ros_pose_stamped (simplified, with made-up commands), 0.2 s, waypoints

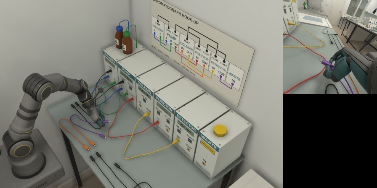R 449 -11 62, 44 -21 -87, -53 -85 -6, 2, tips 15 29 90, 15 49 91, 6 38 53. Base. Camera 21 -898 1163, 44 59 -68, 80 -61 -1
pose: {position: {x: 0.4492, y: -0.0111, z: 0.0622}, orientation: {x: 0.928, y: -0.273, z: 0.249, w: 0.042}}
gripper: {position: 0.0023}
thumb: {thumb_x: 0.0150, thumb_y: 0.0285, thumb_z: 0.0900}
index: {index_x: 0.0152, index_y: 0.0490, index_z: 0.0914}
middle: {middle_x: 0.0057, middle_y: 0.0378, middle_z: 0.0531}
base: {forward: 0.0000, left: 0.0000, turn_left: 0.000}

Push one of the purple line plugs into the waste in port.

pose: {position: {x: 0.4490, y: -0.0261, z: 0.0699}, orientation: {x: 0.958, y: -0.133, z: 0.252, w: 0.019}}
gripper: {position: 0.0000}
thumb: {thumb_x: 0.0160, thumb_y: 0.0345, thumb_z: 0.0880}
index: {index_x: 0.0162, index_y: 0.0431, index_z: 0.0884}
middle: {middle_x: 0.0057, middle_y: 0.0378, middle_z: 0.0523}
base: {forward: 0.0000, left: 0.0001, turn_left: 0.000}
